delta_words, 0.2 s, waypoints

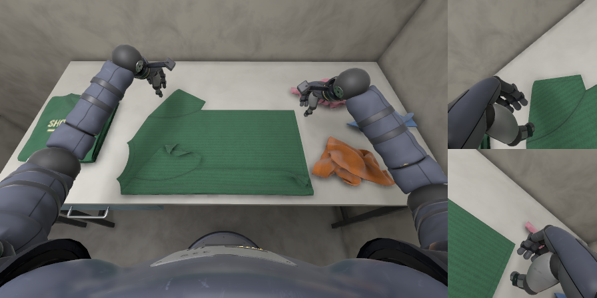R 286 517 463, -1 100 -1, 0 1 100, 31, tips 15 24 124, 21 70 125, 4 70 125, -13 70 121, -28 72 110. L -234 514 553, 0 100 -1, 0 -1 -100, 31, tips 15 -24 124, 21 -70 125, 4 -70 125, -13 -70 122, -28 -72 109. Base. Head 0 60. Camera 1463, 0 87 50, 100 0 0

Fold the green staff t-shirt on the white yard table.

R right 2 up 4 away 27 tipaway 0 close 1t500500500i500500500m500500500r500501500l500500500 L right 7 up 3 away 36 tipaway 0 close 1t500500500i500500500m500500500r500501500 B500500500
